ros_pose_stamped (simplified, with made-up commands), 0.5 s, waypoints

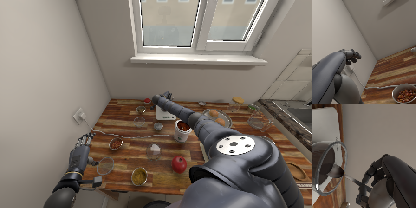R 599 -579 109, -34 -75 -56, 90 -43 4, 0, tips 19 35 107, 19 53 108, 7 44 66, -10 42 58, -21 41 53. L 497 45 173, 54 -37 -76, -73 24 -64, 96, tips 15 23 117, 21 -117 117, 4 -117 118, -13 -118 115, -27 -112 97. Base. Head -37 41. Camera 118 -50 683, 60 -45 -66, -60 -80 0
right_pose: {position: {x: 0.5994, y: -0.5795, z: 0.1089}, orientation: {x: 0.752, y: 0.464, z: -0.387, w: 0.263}}
right_gripper: {position: 0.0000}
right_thumb: {thumb_x: 0.0187, thumb_y: 0.0345, thumb_z: 0.1071}
right_index: {index_x: 0.0189, index_y: 0.0532, index_z: 0.1081}
right_middle: {middle_x: 0.0066, middle_y: 0.0443, middle_z: 0.0656}
right_ring: {ring_x: -0.0096, ring_y: 0.0420, ring_z: 0.0582}
right_little: {little_x: -0.0211, little_y: 0.0405, little_z: 0.0529}
left_pose: {position: {x: 0.4969, y: 0.0445, z: 0.1734}, orientation: {x: -0.523, y: 0.778, z: -0.323, w: 0.128}}
left_gripper: {position: 0.0960}
left_thumb: {thumb_x: 0.0153, thumb_y: 0.0231, thumb_z: 0.1171}
left_index: {index_x: 0.0211, index_y: -0.1168, index_z: 0.1174}
left_middle: {middle_x: 0.0037, middle_y: -0.1171, middle_z: 0.1185}
left_ring: {ring_x: -0.0128, ring_y: -0.1179, ring_z: 0.1149}
left_little: {little_x: -0.0273, little_y: -0.1116, little_z: 0.0970}
base: {forward: 0.0000, left: 0.0000, turn_left: 0.000}
head: {pan: -0.640, tilt: 0.717}

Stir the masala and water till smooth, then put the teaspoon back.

right_pose: {position: {x: 0.5841, y: -0.5676, z: 0.1091}, orientation: {x: 0.751, y: 0.465, z: -0.387, w: 0.264}}
right_thumb: {thumb_x: 0.0187, thumb_y: 0.0399, thumb_z: 0.1039}
right_index: {index_x: 0.0198, index_y: 0.0487, index_z: 0.1055}
right_middle: {middle_x: 0.0066, middle_y: 0.0443, middle_z: 0.0646}
right_ring: {ring_x: -0.0106, ring_y: 0.0430, ring_z: 0.0569}
right_little: {little_x: -0.0211, little_y: 0.0415, little_z: 0.0519}
left_pose: {position: {x: 0.4967, y: 0.0444, z: 0.1732}, orientation: {x: -0.523, y: 0.778, z: -0.323, w: 0.127}}
left_thumb: {thumb_x: 0.0147, thumb_y: 0.0233, thumb_z: 0.1171}
left_index: {index_x: 0.0207, index_y: -0.1175, index_z: 0.1169}
left_middle: {middle_x: 0.0038, middle_y: -0.1172, middle_z: 0.1184}
left_little: {little_x: -0.0283, little_y: -0.1140, little_z: 0.0954}
base: {forward: -0.0001, left: 0.0000, turn_left: 0.000}
